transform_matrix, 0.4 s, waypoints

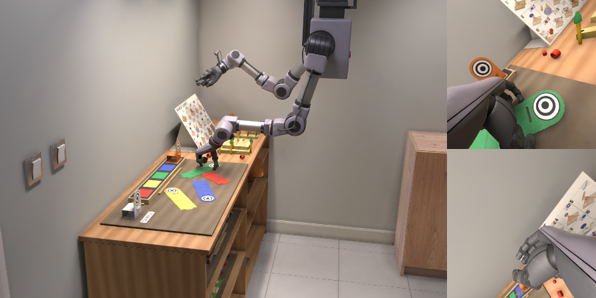R 655 -171 358, 27 96 -9, 70 -26 -67, 18, tips 15 30 124, 22 63 125, 5 63 125, -11 40 66, -27 38 59. L 525 213 18, 0 -1 -100, -92 38 0, 43, tips 15 -7 119, 24 -85 120, 5 -43 75, -11 -40 66, -27 -38 60. Base. Camera -26 2465 853, 20 -93 -31, -98 -21 0
right matrix: 0.662 0.700 0.268 0.655 -0.116 -0.258 0.959 -0.171 0.741 -0.666 -0.090 0.358; gripper: 0.018; thumb: 0.015 0.030 0.124; index: 0.022 0.063 0.125; middle: 0.005 0.063 0.125; ring: -0.011 0.040 0.066; little: -0.027 0.038 0.059
left matrix: -0.384 -0.924 -0.003 0.525 -0.924 0.384 -0.005 0.213 0.006 0.001 -1.000 0.018; gripper: 0.043; thumb: 0.015 -0.007 0.119; index: 0.024 -0.085 0.120; middle: 0.005 -0.043 0.075; ring: -0.011 -0.040 0.066; little: -0.027 -0.038 0.060
base: 0.000 0.000 0.000

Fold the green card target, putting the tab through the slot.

right matrix: 0.662 0.700 0.268 0.655 -0.116 -0.258 0.959 -0.171 0.741 -0.666 -0.090 0.359; gripper: 0.019; index: 0.022 0.064 0.125
left matrix: -0.376 -0.927 0.002 0.524 -0.927 0.376 -0.002 0.214 0.001 -0.003 -1.000 0.010; gripper: 0.034; thumb: 0.016 -0.014 0.114; index: 0.024 -0.079 0.116; middle: 0.005 -0.043 0.074; ring: -0.012 -0.040 0.065
